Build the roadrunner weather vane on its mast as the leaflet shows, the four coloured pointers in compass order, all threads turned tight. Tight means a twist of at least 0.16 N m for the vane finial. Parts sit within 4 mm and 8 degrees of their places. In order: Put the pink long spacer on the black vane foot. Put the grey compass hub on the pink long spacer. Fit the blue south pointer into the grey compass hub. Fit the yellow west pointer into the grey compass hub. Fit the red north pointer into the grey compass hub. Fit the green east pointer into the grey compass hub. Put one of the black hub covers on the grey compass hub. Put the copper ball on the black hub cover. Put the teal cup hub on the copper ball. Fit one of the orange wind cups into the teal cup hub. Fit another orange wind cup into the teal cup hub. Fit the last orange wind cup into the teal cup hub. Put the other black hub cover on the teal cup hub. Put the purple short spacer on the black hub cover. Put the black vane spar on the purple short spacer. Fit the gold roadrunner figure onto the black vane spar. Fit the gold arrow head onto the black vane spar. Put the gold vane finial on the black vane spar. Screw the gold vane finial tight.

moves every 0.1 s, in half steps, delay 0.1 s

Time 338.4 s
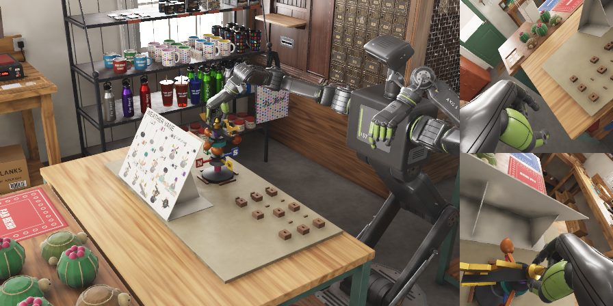C525 R484690725500600500401500488009t512530624i516565625m507545563r490543556l478542551e542666793 L610662616500600500592500540021t515478624i515428626m506457574r490460566l479461559e687656592

R502496500500506500500
hold
R504498501500506500500
R502498500500500500500t513524491
hold
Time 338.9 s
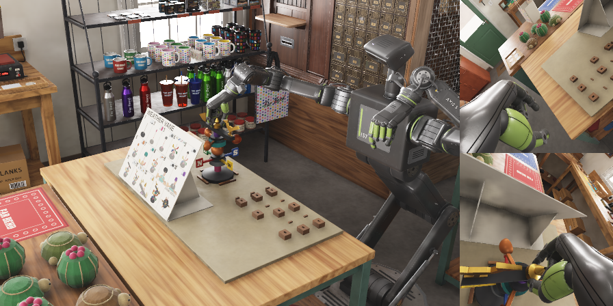C525 R484690725500600500400500492009t512530624i516565625m507545563r490543556l478542551e541666793 L610662616500600500592500540021t515478624i515428626m506457574r490460566l479461559e687656592

hold
hold
Rt514524491
R502496500500498500500t509515496i501488497
R502496500500492500500t501503500i500498500
R502496500500490500500t500498500i500502500
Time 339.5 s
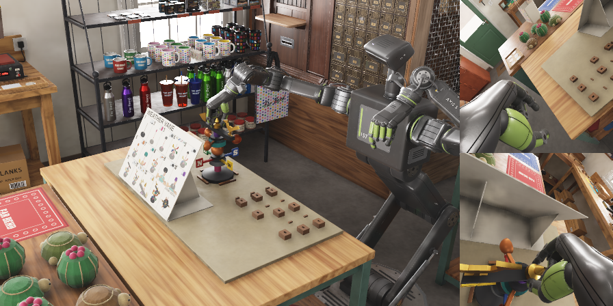C525 R484690725500600500401500488010t512530624i516565625m507545563r490543556l478542551e541666793 L610662616500600500592500540021t515478624i515428626m506457574r490460566l479461559e687656592

R502496500500494500500t500497500i500504500
Rt500497500
hold
Rt501496500i500499500m500500502r500499501l500499501
R504492501t502492500i499504500m500499506r500499502l500500503
R504474501t502493500i499505500m500498507r500498506l500499503
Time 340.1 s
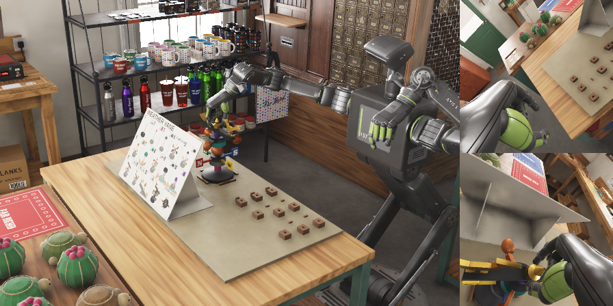C525 R484690725500600500401500484016t512525624i516569625m507545564r490543556l478541551e542667794 L610662616500600500592500540021t515478624i515428626m506457574r490460566l479461559e687656592

R504456501t502496500i499505500m499499507r500499504l501498506
R507444504m499500505r500499507
R522442512t501495500i500506500r500499505l500500503
R549444527m500501502r500499503l500500502
R579458540r500500502
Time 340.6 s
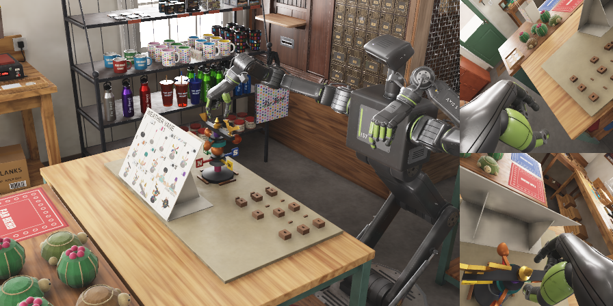C525 R486679726500600500401500484026t514518624i515576625m506543573r490540564l478539558e542663792 L610662616500600500592500540021t515478624i515428626m506457574r490460566l479461559e687656592

R604482544r500500501e533502558
R611508542
R598530530
R574538518
R549534508
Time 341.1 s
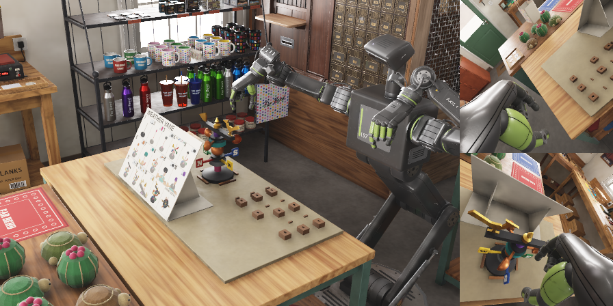C525 R510677736499600500401499484032t515514624i515579625m506544574r490540566l478539559e550665806 L610662617500600500592500540021t515478624i515428626m506457574r490460566l479461559e687656592

R530522503
R514510501
hold
hold
hold
